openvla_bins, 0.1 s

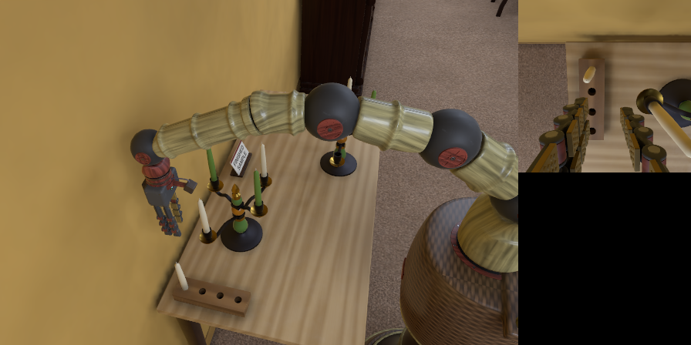R -232 140 1087, 6 71 70, 22 -69 69, 34. Base. Camera 1177, -5 -71 -70

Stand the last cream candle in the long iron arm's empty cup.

125 144 136 128 127 127 66 128 128 128
